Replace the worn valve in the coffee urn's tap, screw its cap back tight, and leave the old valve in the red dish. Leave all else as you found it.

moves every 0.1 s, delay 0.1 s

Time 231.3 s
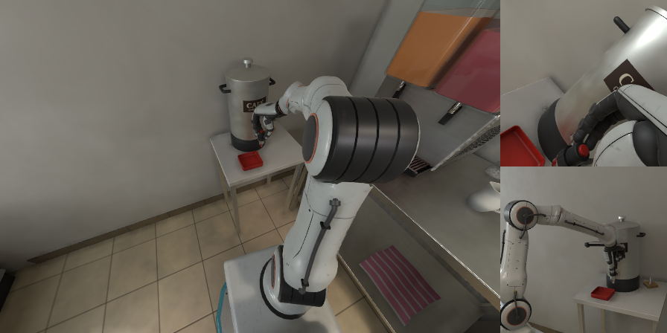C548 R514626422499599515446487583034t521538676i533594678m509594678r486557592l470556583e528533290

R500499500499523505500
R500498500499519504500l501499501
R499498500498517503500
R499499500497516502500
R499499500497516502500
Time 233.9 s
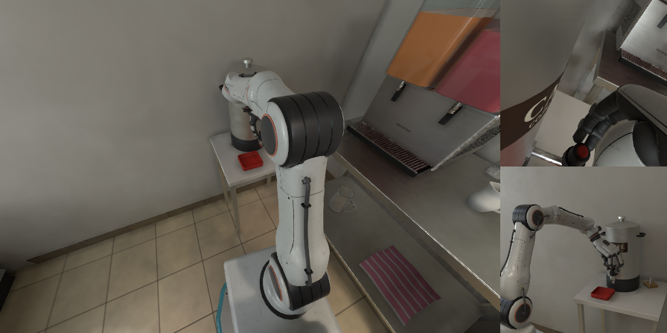C548 R513626422494599513597502526030t521541677i533593678m509592678r486557594l470555585e516538304

Rt500504500i500497500m500495500
Rt500504500i500497500m501500500
Rt500504500i500497500
Rt500499500i500496500m500501499
Rt500505498i500499499m499495498r499500499l500500499
Rt501512497i499496499m499491498r500500496l500500496
Rt501513497m500492498l501500496
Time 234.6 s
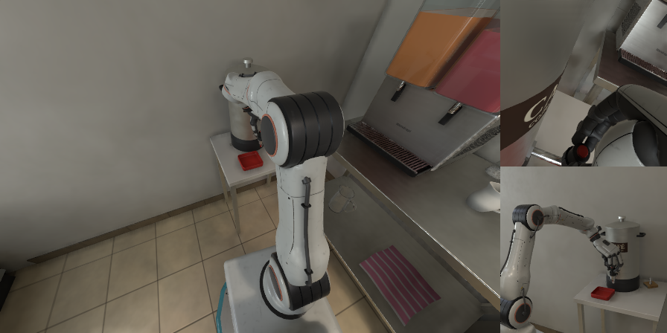C548 R513626422494599513597503526023t521545676i534589678m509589678r486557593l470555584e516538304

R501499499500497499500i499496499r500500496l501501496
R501499500499492498500i500495499r500500496l501501496
R500499500497482497500t501513496i500495498r500500496
R500499500497469496500t500513496r500501496l501501497
R501499500498460495500t500514496i499495498m500493497r500501496l500501497
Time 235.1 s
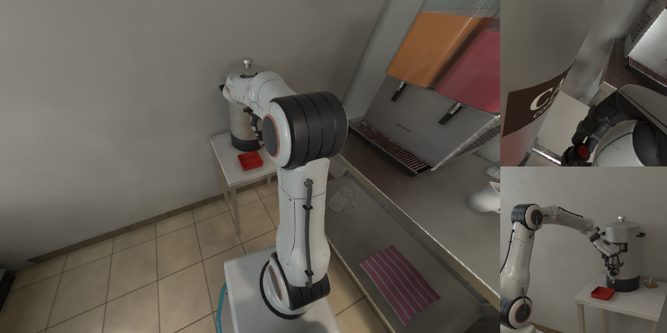C548 R513626422496600508589500546021t522546676i534588678m509588678r486557587l470556578e518536299

R501498499500456496500t500515496i499494499m499491497r499501496l500501497
R501498499502457497500t500516495i499493498r499501496l500501497
R501499498504464499500l500501497
R501499498504471500500m500491496r500502498
R501498499505476500500
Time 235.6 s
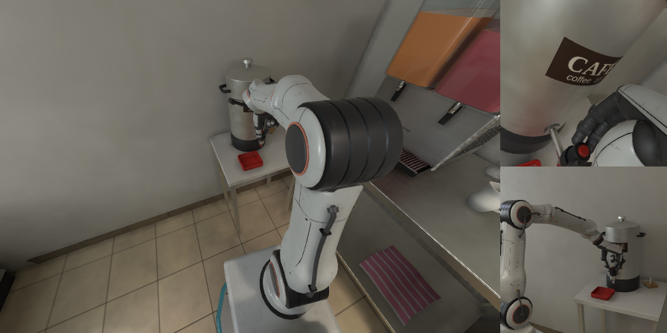C548 R514626422497600505538496592020t522547676i534589678m508588679r486558581l470558574e524532288

R501498499505479500500
R502498499504482500500r499502499l500501500
R502498499504484500500
R501498499504485499500
R501498499504485498500t499514496r500501499
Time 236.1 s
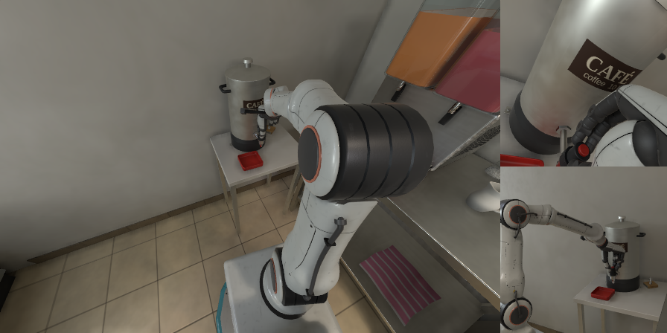C548 R514626422495599511497489599020t523548676i534589678m508588679r485561580l469560572e526532284

R501498499503484498500
R501498500503483497500
R500498500503481496500
R500498499503478495500
R500498499503474494500
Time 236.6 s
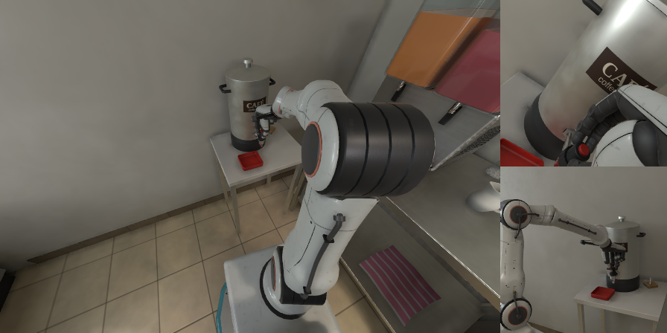C548 R514626422498599514463486592020t523548676i534589678m509588679r486561580l469560572e528532287

R500498500503471494500
R500498500502468494500
R501498499501465495500
R501498500501462497500
R502499500500460500500
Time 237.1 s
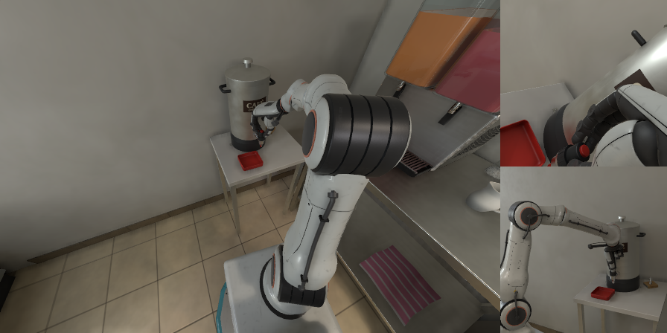C548 R514626422501598518417490554020t523548676i534589677m509588679r486561580l469560572e531536300

R502498500499459501500
R502498500499459501500
R502499500499461500500
R501499500498464500500t498514496m500490495
R501498500498470500500
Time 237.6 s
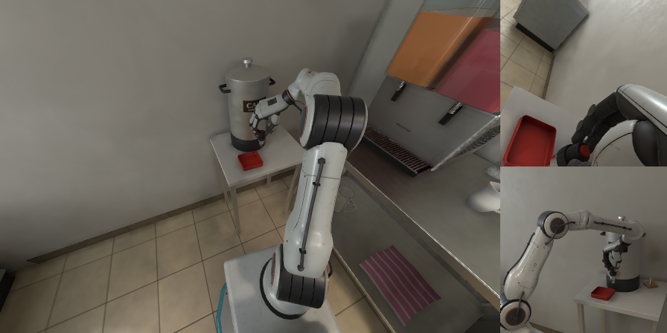C548 R514626422489598516401491488020t523547676i534589677m509588679r486561580l469560572e536547320

R501499500498480500500
R500499499498489500500
R500499498498495500500
hold
hold
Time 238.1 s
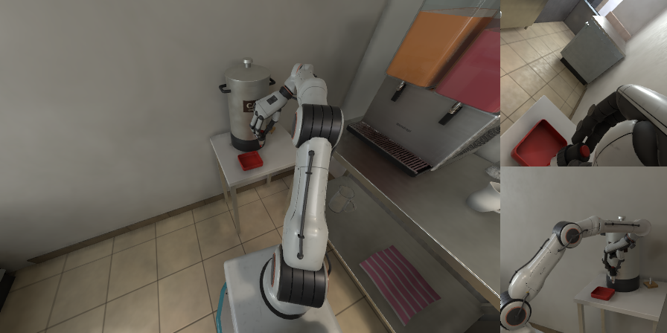C548 R515626422484598510411490456020t522547676i534588677m509588679r486561580l469560572e536557333

R500498498500501500500t499512497i498494499m500491496
Rt500505499i499498500m500496499
R500499498500502500500t501500500i500501500m500501500
Rt500499500
R500499499500504500500t500499500i501502500m500502500
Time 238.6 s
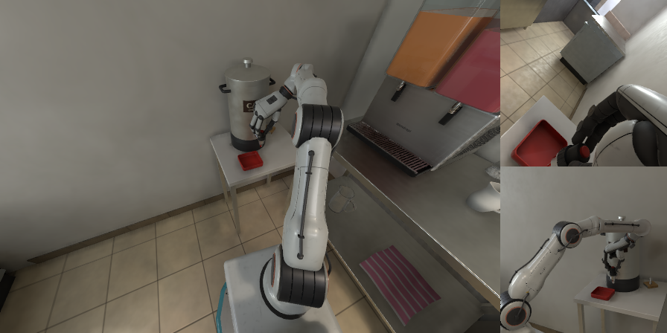C548 R514626422485598510410490458023t521545676i534589678m509590679r486561580l469560572e536557332

R500499499500508500500t500498500i500503500m500502500
R500499497500518500500t500496500i500505500m500504500
R500498497500528501500i500503500
R499498497501535501500t501497500i500501500m500503499r500498503l501498503
R498498497501538500500t501498500m500501499r500496505l500498504
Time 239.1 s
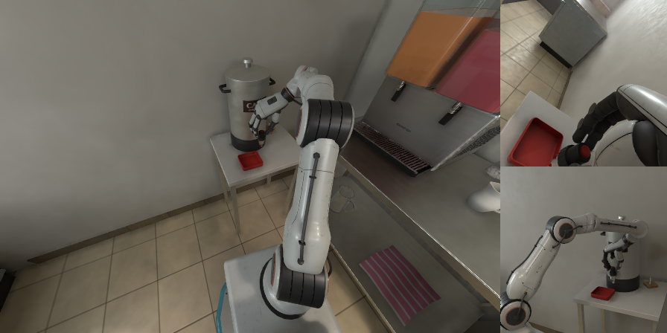C548 R515626422488598513401490489032t521541676i534594678m509594679r486561580l469560572e536546320

R498498497501541500500r500497509l501497508
R498498497502542500500t500499500r500500506l500499505
R498498497501541501500t500499500i500501501r500500504
R498498497501540503500r500500503l501500502
R500498498501537505500r500500503l501500502
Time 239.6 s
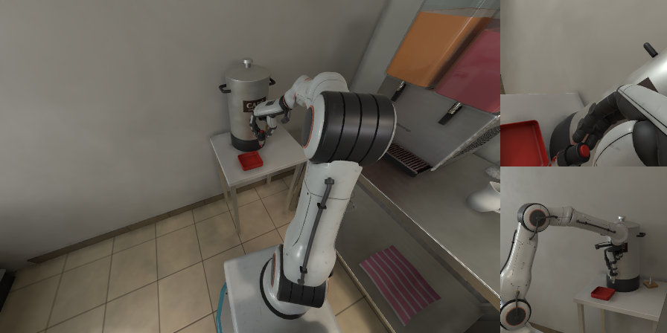C548 R514626422499599516417490555033t521540676i534594678m509595678r486558588l469557580e531536299

R500498499500534507500r500500503l501500502
R500499500499529507500r500500503l500500502
R500499499499525506500l500500502
R500498499499521505500r500499502l500499502
R499498500499519504500l501499501
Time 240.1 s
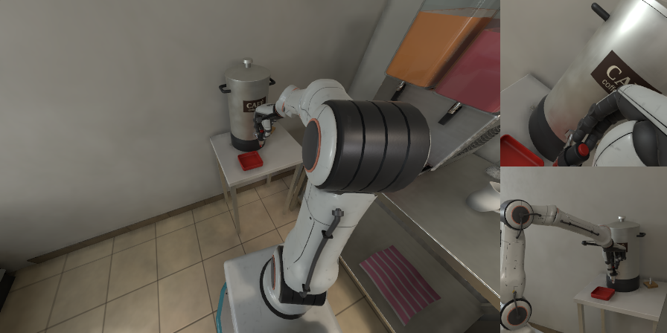C548 R514626422496599514465486593034t521539676i534594678m509595678r486558593l469556583e528532286

R499499500498517502500l501499501
R499499500497516502500
R499499500497516502500
R500500500497515501500
R499500500497516500500
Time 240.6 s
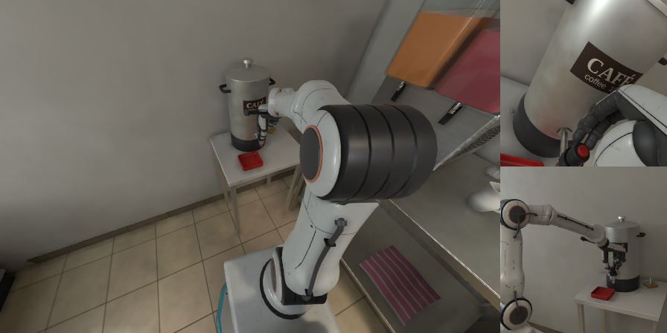C548 R514626422494599511502490599034t521539676i534594678m509595678r486557594l470555585e526532284

R499499500497518500500
R499499500497521500500
R500499500496524500500
R500499500496528500500
R499499501497536501500
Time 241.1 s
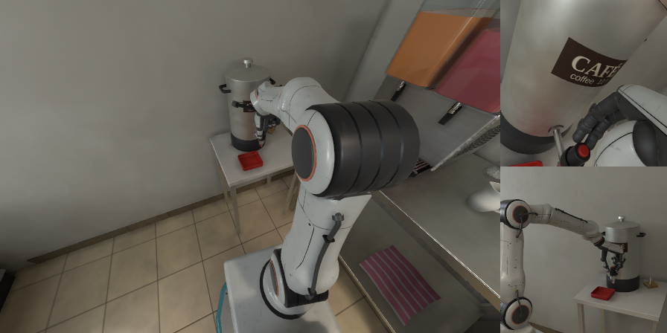C548 R514626422496600507536495593034t521539676i534594678m509595678r486557594l470555585e524532287

R499500500499541502500
R500500499500544503500
R500500499501542505500
R500501499502532504500
R500501498502520503500
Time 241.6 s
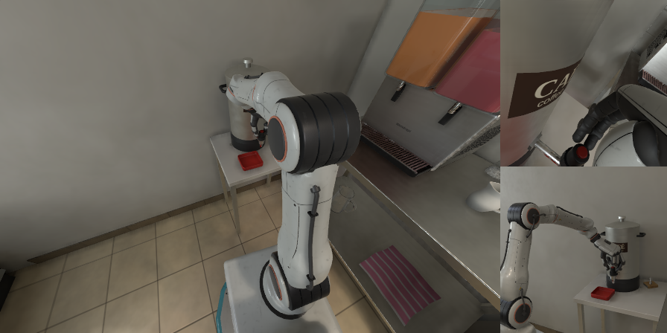C548 R514626422494599510590501544034t521539676i534594678m509595678r486557594l470555585e518536300

R500500498501510502500
hold
hold
hold
hold
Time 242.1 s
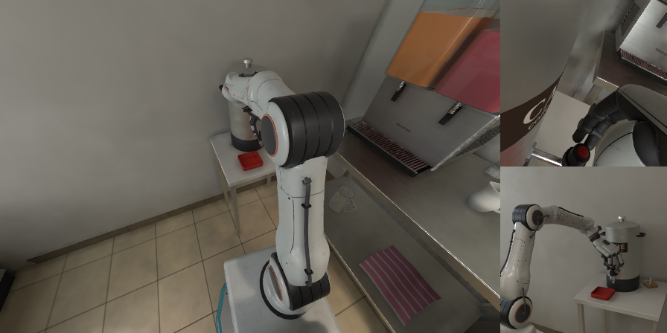C548 R513626422494599514597502526034t521539676i534594678m509595678r486557594l470555585e516538304

hold
R500500498
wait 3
Rt500504500i500493500m500495500
hold
Rt500504500i500493499m500494499
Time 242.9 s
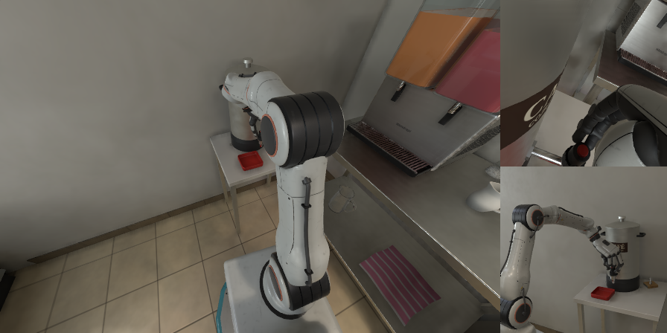C548 R513626422494599514597502526030t522541676i534591679m509592678r486557594l470555585e516538304

Rt500504500i499498499m500494499
Rm500499500
Rt500501500i499497500m500499500
Rt500506498i499494498m500497498r500501497l500501498
Rt501511497i499491498m500494497r500500496l501500496
R500499499499497499500m500493497r500500496l501501496
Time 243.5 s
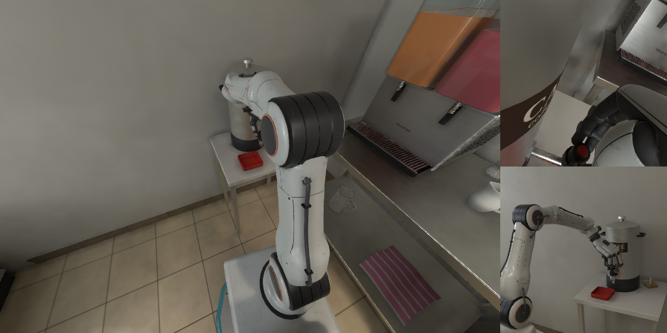C548 R513626422494599514597502526023t522545676i534589678m509589678r486557593l470556583e516538304

R500499499498491498500t501512497i499491498r500500496l501501496
R500498499498482497500t501514496i498491497m499493497r500500496l501501496
R500498499497470496500t501515496r500500496
R500498499497460495500r500501496l500501497
R501498499500454495500t500513496i499490497m500493497r500501496l500501497
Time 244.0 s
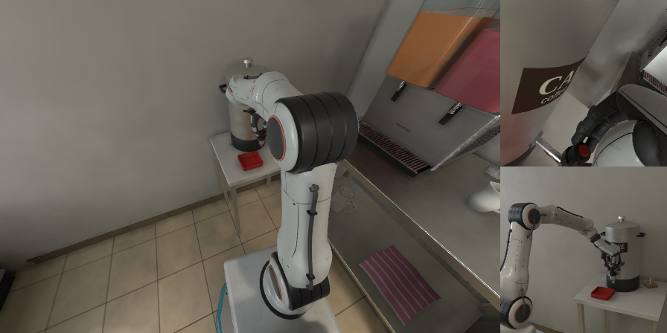C548 R513626422497600505576499565021t522546676i534588678m508588677r486557586l470557577e520535296

R501498498502457497500
R501498497504464499500r499501496l500501497
R501498497504470500500
R501498498505475500500
R501498498505479500500m500491497r500502498l500501499
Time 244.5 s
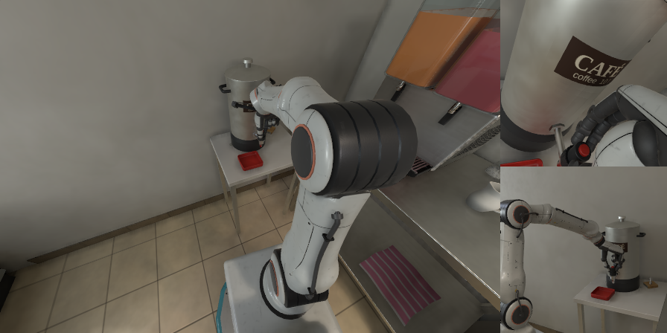C548 R513627422496600507520494598020t521547675i535588678m508589678r486558581l469559573e525532286

R501498498505482500500
R501498498504484499500
R502498498504485499500
R501498498504485499500
R501498498503484498500
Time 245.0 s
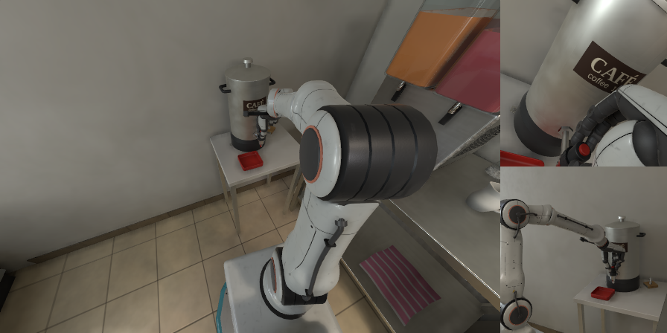C548 R514626421496599512491488599020t522547675i535588678m508589678r486560580l469560572e526532284

R501498499503482497500
R500498499503480496500
R500498499503478495500
R500497499503475494500
R500497499503472493500
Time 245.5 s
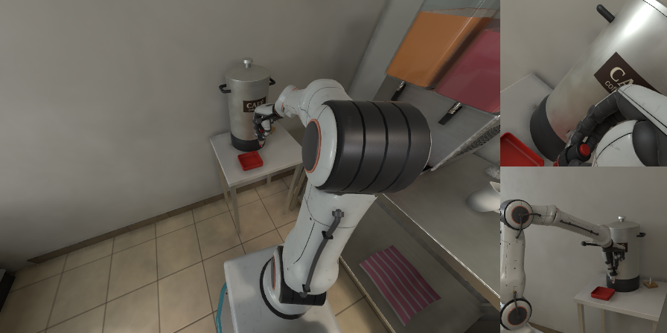C548 R514626422499599515454486588020t522547675i535588678m509589679r486560580l469560572e528532287

R500498499502468494500
R501498499502465496500
R502498499501462497500
R502498499500459499500
R503498500500458500500
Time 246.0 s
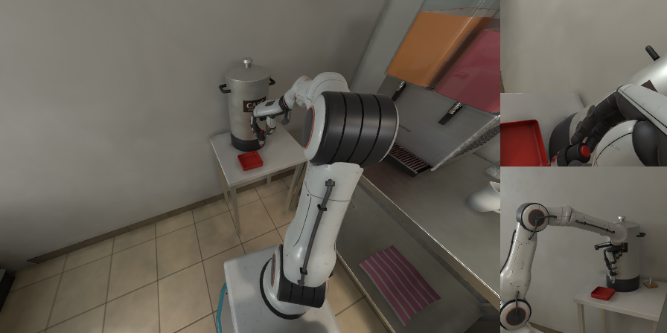C548 R514626422496598518406491533021t521546676i534587678m508589678r486560580l469560572e533538305

R503498500500458500500
R502498500499461500500
R502498500498464500500
R501498500498472500500
R500499499499482500500
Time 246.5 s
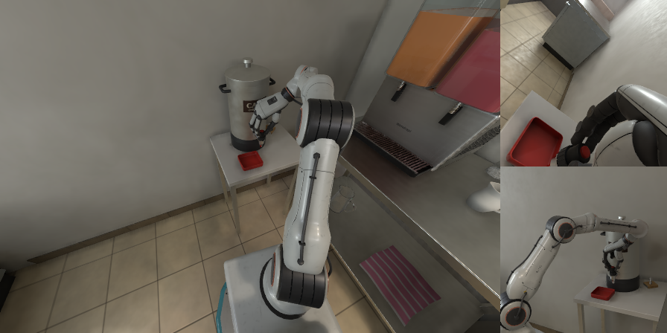C548 R514626422485598512407490465021t521546676i534587678m509589678r486560580l469560572e536554329

R500499499499490500500
R500498498499495500500
R500498498499499500500
hold
hold
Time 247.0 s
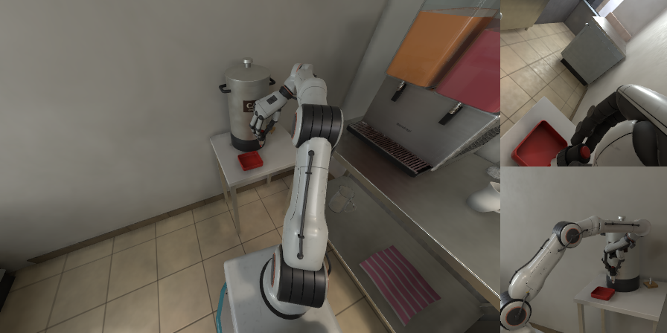C548 R514626422484598510411490456021t521545676i534586678m508588678r486560580l469560572e536557333

R500499499500500500500
Rt502514496m500491495r499501499
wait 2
R500498498t501509498i499495499m500494498
R500498498500501500500t500502500i500499500m500499500
R500498498500502500500t500499500i500501500m500501500
R500499498500502500500t500499500i500502500m500501500
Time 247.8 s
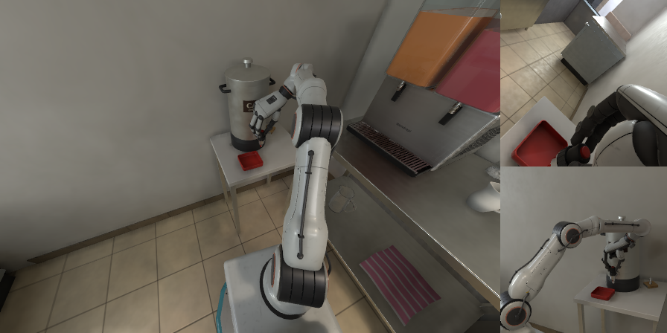C548 R514626422485598510410490457022t521545676i535587678m509589678r485561579l469560572e536557333

R500499498500504501500t500499500i500502500m500502500
R500499498500508501500t500498500i500503500m500502500
R500499497500518500500t501497500i500504500m500504500r501500500l499500500
R499499497501528500500i500503500
R499498497501536500500i500503500r501498505l500497503
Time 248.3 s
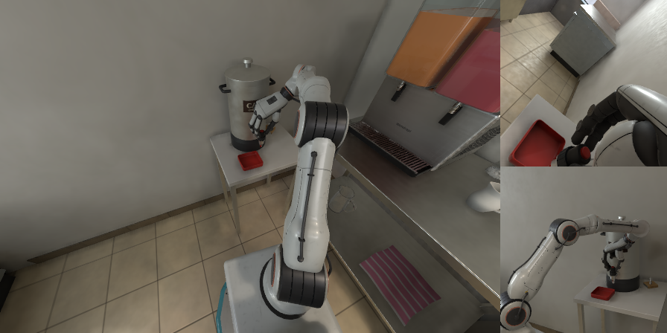C548 R514626422486598511405490471029t521541676i535590678m509592678r486561579l468560572e536552328

R499498497501540500500t500499500i499502500l500499504
R498498497501541500500r500496506l501499506
R498498498502542500500r499499507l501499504
R499498498501541502500r499499506l502497505
R499498497501540504500r500500506l502498504
